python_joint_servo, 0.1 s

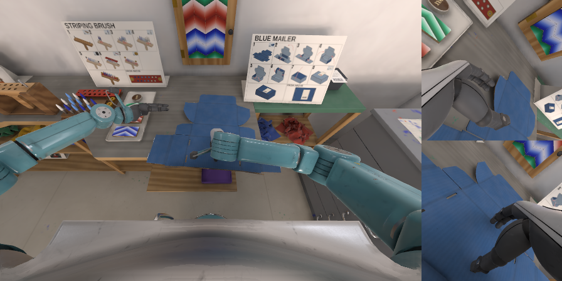R joints 52 19 -79 114 12 -96 81, 415 -19 35, 0 1 -100, 100 1 0, 83, tips 15 -2 125, 21 96 125, 4 97 126. L joints 52 55 -67 85 117 -21 61, 574 200 105, 17 -98 -13, -76 -22 61, 64, tips 15 -7 124, 21 -86 126, 4 -86 125. Torso joints 337. Base. Head 0 57. Camera 127 0 540, 54 0 -84, 0 -100 0
right.servo_j([0.903, 0.327, -1.377, 1.984, 0.216, -1.680, 1.407])
right.gripper.move(0.083)
right.move_thumb(0.015, -0.002, 0.125)
right.move_index(0.021, 0.096, 0.125)
right.move_middle(0.004, 0.097, 0.126)
left.servo_j([0.913, 0.955, -1.171, 1.489, 2.040, -0.374, 1.060])
left.gripper.move(0.064)
left.move_thumb(0.015, -0.007, 0.124)
left.move_index(0.021, -0.086, 0.126)
left.move_middle(0.004, -0.086, 0.125)
torso.move(0.337)
base.move(0.000, 0.000, 0.000)
head.move(0.002, 0.999)

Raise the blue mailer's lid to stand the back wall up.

right.servo_j([0.904, 0.327, -1.376, 1.982, 0.217, -1.678, 1.406])
right.gripper.move(0.084)
right.move_index(0.021, 0.097, 0.125)
right.move_middle(0.004, 0.097, 0.125)
left.servo_j([0.899, 0.890, -1.199, 1.410, 2.062, -0.311, 1.162])
left.move_thumb(0.015, -0.006, 0.124)
head.move(0.003, 0.998)
